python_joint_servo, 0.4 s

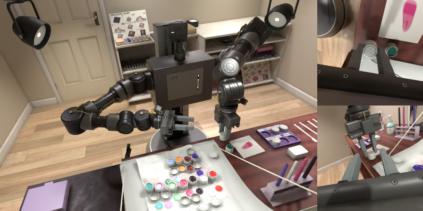R joints 82 64 -90 141 3 -13 -97, 458 -105 96, 45 89 0, 89 -45 -2, 42. L joints 136 -2 -125 92 -51 44 -86, 509 26 43, 0 0 -100, 100 -1 0, 30. Torso joints 397. Base. Camera 1029 -355 623, -81 17 -57, 26 96 -8
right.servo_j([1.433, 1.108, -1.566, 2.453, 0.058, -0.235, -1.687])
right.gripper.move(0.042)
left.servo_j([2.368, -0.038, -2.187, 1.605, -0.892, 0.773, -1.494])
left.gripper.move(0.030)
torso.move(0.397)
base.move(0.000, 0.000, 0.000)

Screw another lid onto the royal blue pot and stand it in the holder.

right.servo_j([1.432, 1.109, -1.566, 2.452, 0.058, -0.235, -1.688])
left.servo_j([2.311, -0.023, -2.045, 1.517, -1.122, 0.764, -0.727])
left.gripper.move(0.001)
